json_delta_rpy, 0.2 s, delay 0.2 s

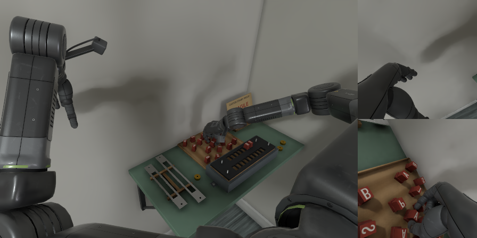R 559 -266 34, 9 -25 -97, 94 34 0, 14, tips 15 27 124, 15 68 125, 6 43 74, -10 40 66, -21 39 59. L 556 287 414, 0 0 -100, -100 0 0, 96, tips 15 12 123, 21 -106 124, 4 -106 125, -13 -107 122, -28 -104 102. Base. Camera 18 349 704, 66 -51 -56, -61 -79 0

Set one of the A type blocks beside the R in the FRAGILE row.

{"right": {"grip": 0.07, "thumb": {"thumb_x": 0.0, "thumb_y": 4.9, "thumb_z": 0.0}, "index": {"index_x": 0.5, "index_y": -4.0, "index_z": 0.1}}}
